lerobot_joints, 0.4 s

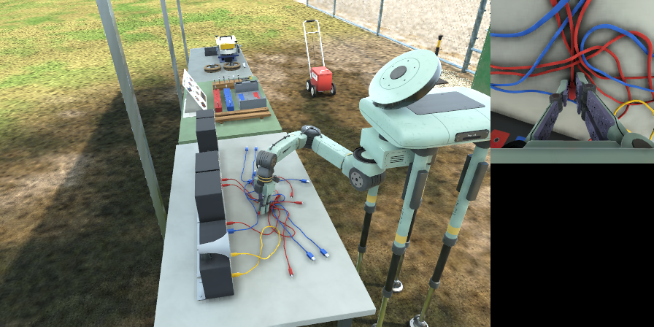R joints 70 95 -78 118 98 -89 16, 670 -54 842, 12 9 -99, -56 83 0, 12. Torso joints 571. Base. Camera 820 1087 1808, -7 -85 -53, -99 12 -7
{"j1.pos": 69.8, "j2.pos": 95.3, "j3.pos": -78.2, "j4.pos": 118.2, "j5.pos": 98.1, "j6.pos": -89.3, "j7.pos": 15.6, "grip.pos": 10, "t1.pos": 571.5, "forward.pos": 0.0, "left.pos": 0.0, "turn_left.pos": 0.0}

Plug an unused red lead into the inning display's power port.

{"j1.pos": 70.8, "j2.pos": 100.6, "j3.pos": -72.6, "j4.pos": 113.6, "j5.pos": 104.0, "j6.pos": -92.8, "j7.pos": 19.1, "grip.pos": 0, "t1.pos": 571.3, "forward.pos": 0.0, "left.pos": 0.0, "turn_left.pos": 0.0}
